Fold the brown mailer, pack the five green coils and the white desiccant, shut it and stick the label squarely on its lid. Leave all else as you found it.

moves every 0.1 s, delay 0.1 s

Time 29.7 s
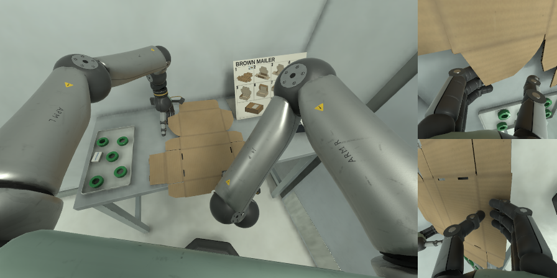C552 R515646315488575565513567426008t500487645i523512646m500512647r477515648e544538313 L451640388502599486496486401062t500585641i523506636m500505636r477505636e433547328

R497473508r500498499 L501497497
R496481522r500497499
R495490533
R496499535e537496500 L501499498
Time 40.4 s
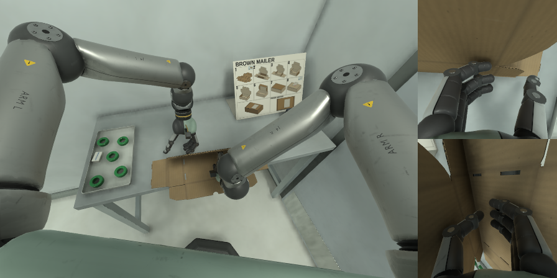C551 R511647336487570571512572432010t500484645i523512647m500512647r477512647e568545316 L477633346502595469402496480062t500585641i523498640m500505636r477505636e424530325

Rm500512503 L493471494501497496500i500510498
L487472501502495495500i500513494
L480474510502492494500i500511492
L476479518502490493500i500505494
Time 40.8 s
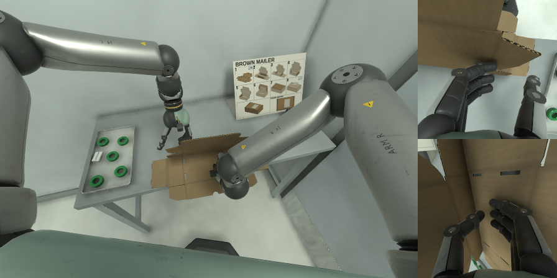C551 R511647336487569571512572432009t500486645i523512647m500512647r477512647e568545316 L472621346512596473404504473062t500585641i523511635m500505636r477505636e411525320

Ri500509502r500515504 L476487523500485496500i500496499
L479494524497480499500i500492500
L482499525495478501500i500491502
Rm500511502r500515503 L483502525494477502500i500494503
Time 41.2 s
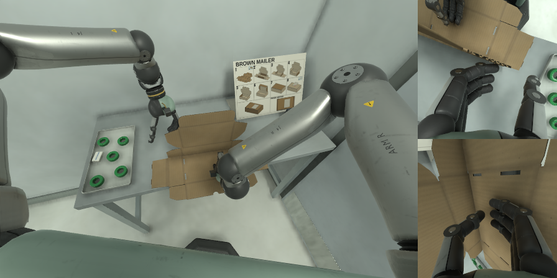C551 R511647336487569571512572432009t500486645i523512647m500512647r477513648e568545316 L462617357522594475415506447062t500585641i523507633m500505636r477505636e404527317

L485505524494477503500i500498503
L487507523494477504500
Rr500514503 L489510522494478506500e517508510
L491512523494478506500i500501500e521508511
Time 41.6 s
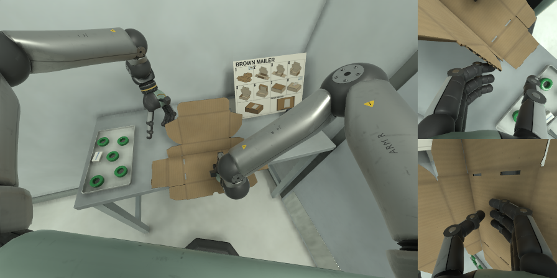C551 R511647336487570571512572432008t500486645i523512647m500512647r477512647e568544315 L456620367526593474439495421062t500585641i523504636m500505636r477505636e408531320

Ri500508502r500514502 L492513522494478506500i500501500
R501512500m500511503 L489512520495479506500
R500512505 L477507510500486505500e497500499
R499512510r500514503e504510500 L464502500504494503500e471492487
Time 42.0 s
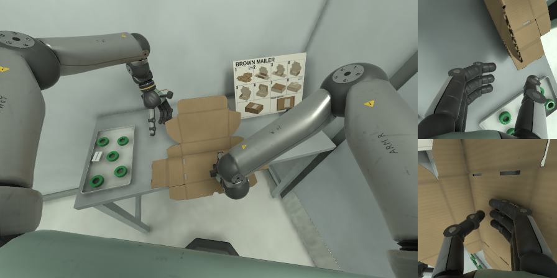C551 R511647336487570570512571431008t500486645i523512647m500512647r477512647e568544315 L449625375525593475465485408062t500585641i523505636m500505636r477505636e413534323

R499512514e508513500 L458499496506497502500e463494483
R499511515e506512500 L460500495507499502500e463499482
R500505511r500512503 L479497492507504501500
R502498503i500507502m500509502 L497493487507509501500
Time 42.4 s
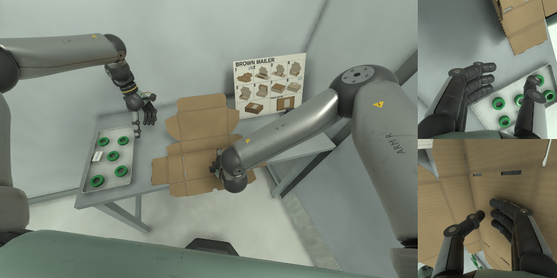C551 R510647340487570570512571431011t500486645i523515647m500515648r477515647e573545315 L435624372524596485465494406062t500585641i523505636m500505636r477505636e397532315

R504491494502501500500i500505501m500507502r500509502 L505490483507512502500
R506485486499501499500i500501500m500503501r500505501 L506489481507512502500
R506480479497500499500i500495499m500495499r500497500 L506489480508512501500
R506480477496500499500i500493498m500491497r500491498e495477498 L504490482507511501500
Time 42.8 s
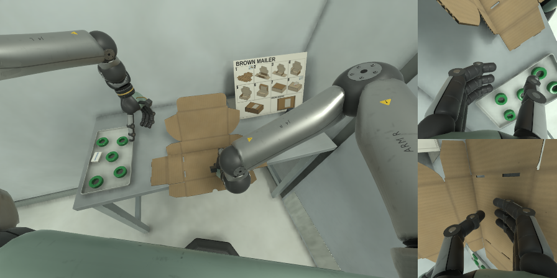C552 R512641334488573568513569429017t500486645i523519648m500521649r477523649e573542313 L436620364519598492449503414062t500585641i523505636m500505636r477505636e388529306

R504487485497500499500r500490497e492481499 L503495489504507501500
Re499493499 L502499496
Rr500496499
Rm500499500
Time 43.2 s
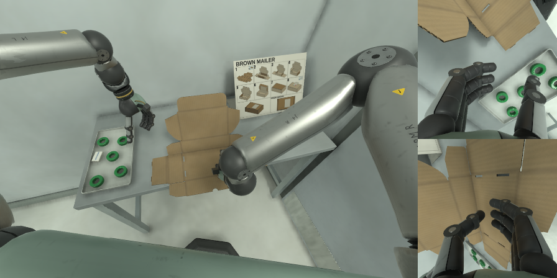C551 R513638331488575566513567427009t500486645i523513647m500513647r477513647e572537313 L437619362518598495444506418062t500585641i523505636m500505636r477505636e386528304

hold
hold
hold
R499500498
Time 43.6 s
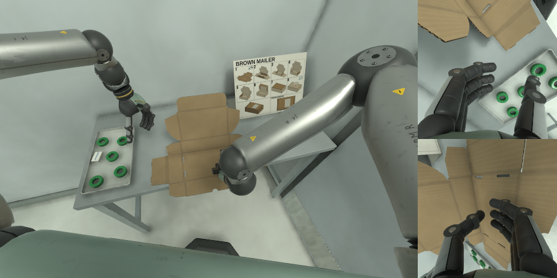C551 R513638331488574566514567427009t500486645i523513647m500512647r477512647e571537313 L437618362518598495444506418062t500585641i523505636m500505636r477505636e386528304

hold
hold
hold
R504498477497500500500t500499500i500501500m500501500r500501500e489494500 L493495480502509501500t500492504i500479508m500479508r500479508
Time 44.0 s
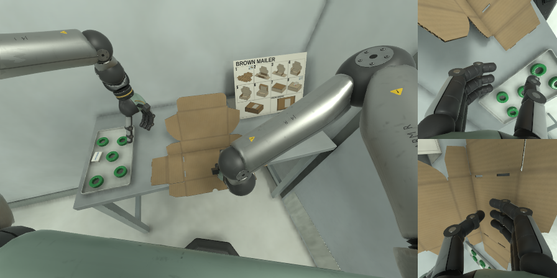C551 R513638331488574566513567427009t500486645i523513647m500512647r477512647e571537313 L437619362518598495444506418062t500585641i523505636m500505636r477505636e386528304

R506497455495500500500t500495500i500504500m500505500r500505500e464480499 L489491462503518502500t500473506i500450510m500451510r500451510
R505496447495500500500t500492500i500508500m500508500r500508500e444469495 L503491458504522503500t500473505i500452510m500452510r500452510
R506499450495500499500t500489500i500510500m500511500r500511500e442475492 L523495464505523503500t500479501i500464505m500464505r500464505
R507513465496500499500t500489500i500510500m500510500r500510500e458500496 L540501476504521503500t500493499i500473500m500473500r500473500
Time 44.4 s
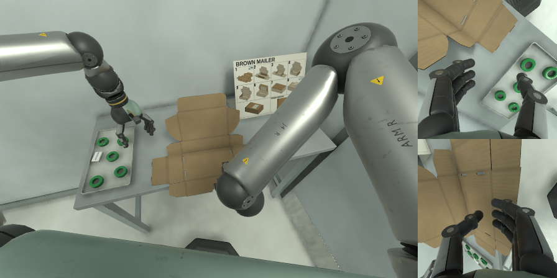C551 R516637311489579560514561422021t500480645i523519647m500519647r477519647e550527312 L439616347513599497421508439084t500561647i523459648m500459648r477459648e381526298

R506526481497500499500 L550507486503519503500t500499499
R504532493 L553512492502516503500t500501499
R501531497 L550515495502514502500m500495499r500495499e538497529
R500519497 L548518496503513501500e541499528
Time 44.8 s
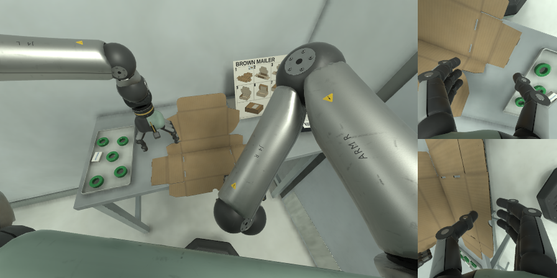C552 R517650306489581557514558420036t500472645i523525647m500526647r477526647e541539312 L460621342508600498408506462098t500559645i523443647m500443647r477443647e394523309

R500505497 L546521497503512501500
L546524500503512501500
L542528502502511501500
L529531501502507501500
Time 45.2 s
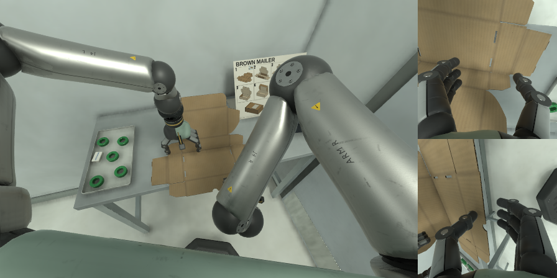C551 R517652306489581558515559420036t500472645i523526647m500526647r477526647e541540313 L479632342505600500402505479099t500559645i523442647m500442647r477442647e413527320

L514532500501503500500e519518511
L504530499e510517507
R499499498 L500525499
L499519499
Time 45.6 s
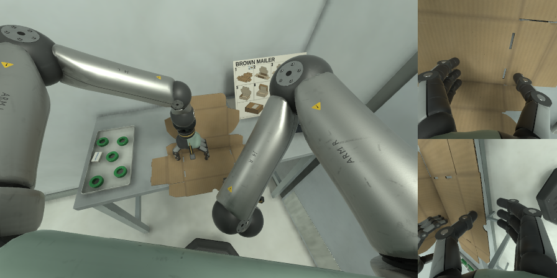C551 R517652305489581558515558420036t500472645i523526647m500526647r477526647e541540312 L483645342505600500402505482099t500559645i523442647m500442647r477442647e419535324

L500515499501500500500
L501513499
L500514498
L498514498
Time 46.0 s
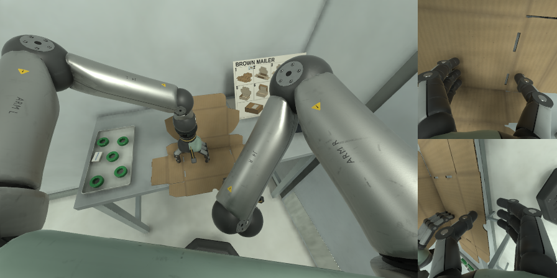C551 R516652306489581558515559420036t500472645i523526647m500526647r477526647e540540313 L483649344503600501402503482102t500562644i523442647m500442647r477442647e421537326

hold
Lt500496502
hold
Lt500496502
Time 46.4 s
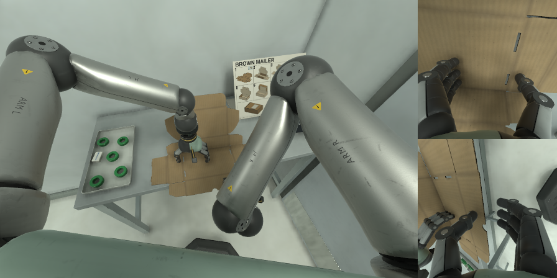C551 R516652306489581558515559420036t500472645i523526647m500526647r477526647e541540314 L483649344502600501402503482103t500562644i523442647m500442647r477442647e421537326

Lt500495502
R500499501 Lt500494502
R499500502
Lt500493502
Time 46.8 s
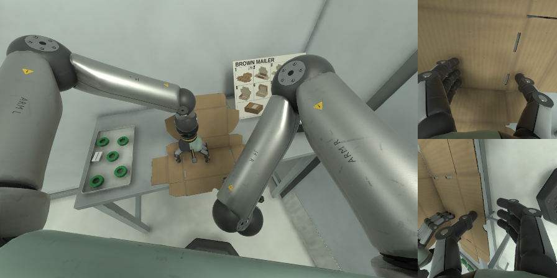C551 R516652307489581558514559420036t500472645i523526647m500526647r477526647e542540314 L483649344502600501402502482103t500562644i523442646m500442647r477442647e422537326

Lm500501500
R500499500 Lt500492503
hold
R500499502 Lt500492503r500501500
R499499507
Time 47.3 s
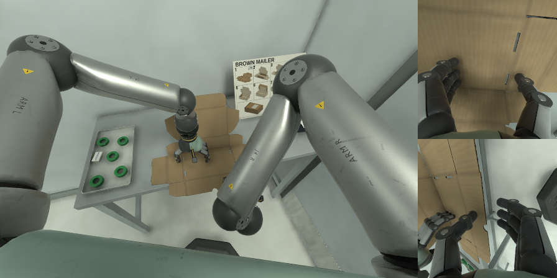C551 R516652307489581558515559420036t500472645i523526647m500526647r477526647e543540314 L483649344502600501402502482102t500562645i523441646m500442646r477442647e422537326

R498499512 Lt500491502i500501500
R498499514e525497503
R498498514e528500503
R498498513e527504503 Lt500490502
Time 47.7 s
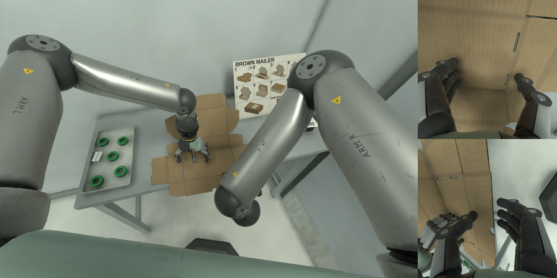C551 R516651313489581558515559420036t500472645i523526647m500526647r477526647e552539315 L483649344501600501402502482102t500561645i523441646m500441646r477442646e422537326

R499497511e524501501 Li500502501
R499494507e514497500 Lm500502501
R499489503
R499487502501500500500 Lt500489502i500503501
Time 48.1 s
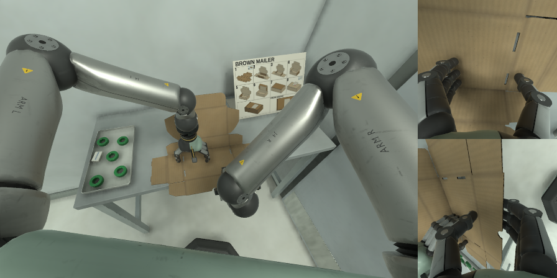C551 R515649316489581558515559420037t500472645i523527647m500527647r477527647e558538315 L483649344502600501402502482102t500561645i523441646m500441647r477442647e422537326

R499486502502500500500
R499485502502500500500
R498485503502500501500r500498499 Lt500489502
R498485505502500501500i500497499m500497499r500497499 Li500504501m500503500
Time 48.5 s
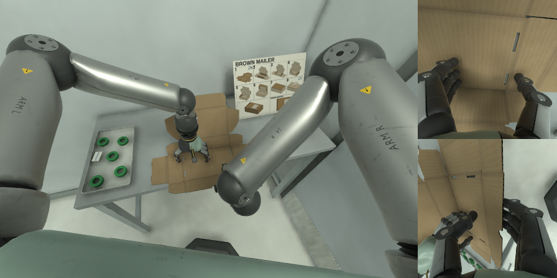C551 R515643317489579560514561422039t500472645i523529647m500529647r477529647e557533314 L483649344502600501402502482102t500561645i523441646m500441647r477442647e422537326

R498485507503500500500i500496499m500496499r500496499 Lt500488502
R497484510503500500500i500495499m500495499r500495499
R497486513503500500500m500494498r500494498
R497488515503500501500i500494498 Li500505501
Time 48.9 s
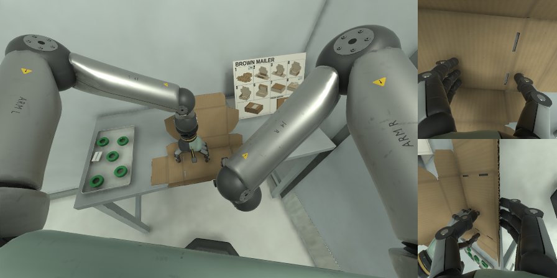C551 R514637321488576563514565425039t500472645i523529647m500529647r477529647e558529313 L483649344502600501402502482101t500561645i523441646m500442646r477442647e421537326

R497491517502500501500m500493498r500493498
R497494519502500500500i500494498e514494498 Lt500487502m500502501
R497497520m500494499r500494499e514498499
R496501520i500495499r500494498e515502500 Li500506501
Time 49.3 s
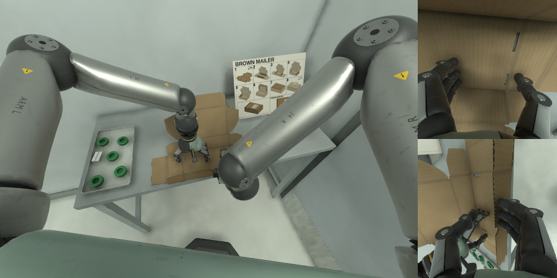C551 R513635329488575565514567427037t500472645i523525646m500526646r477527646e564527313 L483649344502600501402502481100t500560645i523441647m500442647r477442647e422537326

R496504519r500494499e513504500
R497508518i500498500r500494499e511507501
R498508515i500502501e508507501
Ri500503501e504505501 Lt500487501m500501500
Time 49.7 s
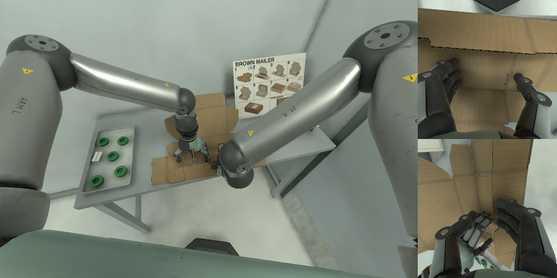C551 R511637336488575565514567427033t500472645i523522646m500523646r477525646e568529313 L483649344502600501402502481100t500560645i523442647m500442647r477442647e422537326

R500502503i500504501m500501501r500496500
Rm500503501 Li500506501
Rm500504501
Lt500487502
hold
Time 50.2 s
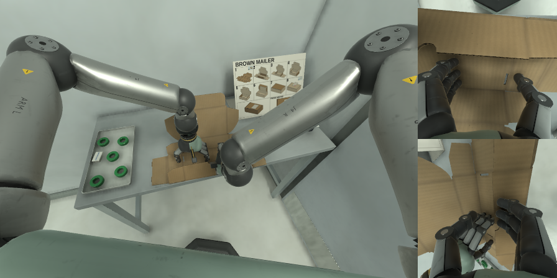C551 R511637336487575565514567427036t500472645i523526646m500525647r477525646e568530313 L483649344502600501402502481100t500560644i523441646m500442646r477442647e422537326

Rr500496499
Rr500496500
Li500507501
Rr500497500 Lt500487503
hold
Lm500501501
Lm500501501
hold
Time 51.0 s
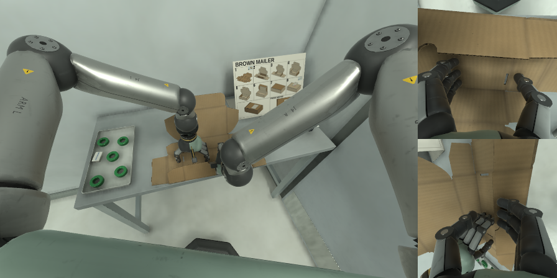C551 R511637336487575565514567427036t500472645i523526646m500526647r477526646e568530313 L483649344502600501402502481100t500560645i523443647m500442647r477442647e422537326

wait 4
Rr500498499
Lm500501500
Lt500488502i500505501
hold
hold
hold
Rr500497500 Li500504501
hold
hold
R502497493500500500500
R504492485
R504493480e490492499 Lt500489502m500501500
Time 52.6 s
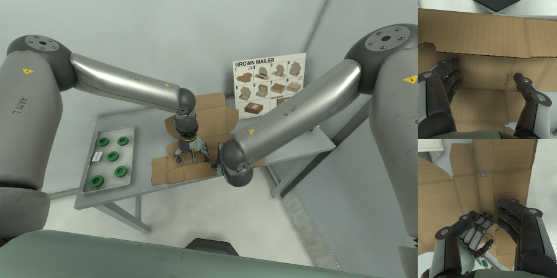C551 R512636334487575565514567427036t500472645i523526646m500526647r477525646e568528313 L483649344502600501402502481100t500560645i523443647m500442647r477442647e422537326

R504497478500500500500r500499500e485495500 Li500503501m500501500
R504502478499500500500e485501501 Lm500501500
R504505479498500499500e485502501 L499514499m500499500
R503503485497500499500r500501500 L498514506m500499500
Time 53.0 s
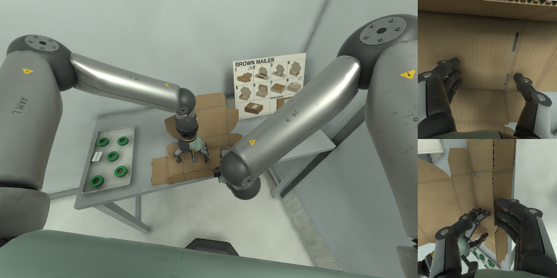C551 R514635325487575565514566426036t500472645i523526646m500526647r477524646e562527313 L483649344502600501402502481100t500560645i523443647m500442647r477442647e422537326

R501499491497500499500r500502500 L496513514
R501497496497500499500 L494513522
R500497497497500499500 L494513523i500502501e495507500
R500496496497500500500 L493513523e496506500
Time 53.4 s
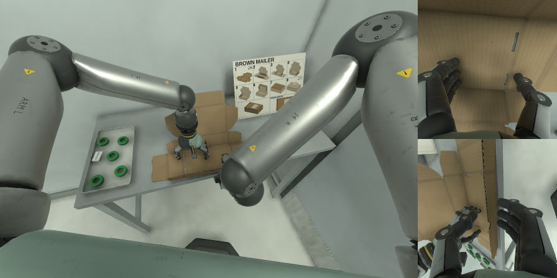C551 R515634321488578562515563424036t500472645i523526646m500526647r477525646e562525313 L482649350502600500402502481100t500560645i523443647m500442647r477442647e423537327

R500496495497500500500 L493513522
R500496495497500499500 L493513522t500490502
R500497496497500499500 L494513521
R500498498 L495513514i500502501
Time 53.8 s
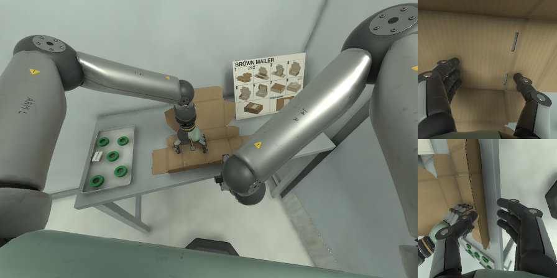C551 R515632319488580558516559421036t500472645i523526646m500526647r477526646e564523312 L480649358502600500402502481100t500559645i523442647m500442647r477442647e425538327

Lt500491502
hold
hold
hold
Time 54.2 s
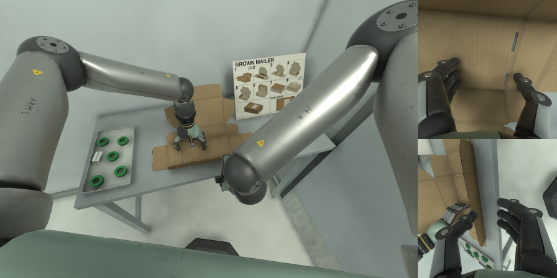C551 R515632318488581557516559421036t500472645i523526646m500526647r477526646e564523312 L480649360502600500402502481100t500559645i523442647m500442647r477442647e425538327

Lt500492502
R499501501
R499501502
hold
R499501501 Lt500492502i500501500
hold
Lt500493502
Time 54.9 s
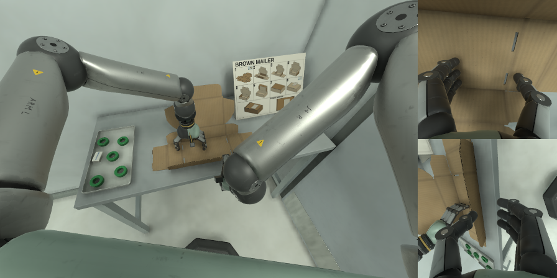C551 R515632318488581557516559421036t500472645i523526646m500526647r477526646e564523312 L480649360502600500402502481100t500560645i523442647m500442647r477442647e425538327

R502498505497501499500t500497499i500503500m500503500r500503500 L497505501t500496502i500497500m500497500r500496500
R507496512493501498500t500494499i500507500m500507500r500507500 L497491498t500501502i500493500m500493500r500492500
R511493517490500498500t500494500 L499476496t500508501i500489500m500490500r500490500
R511491516489499498500t500495500 L502464493t500514499i500489500m500490500r500490500e486477492
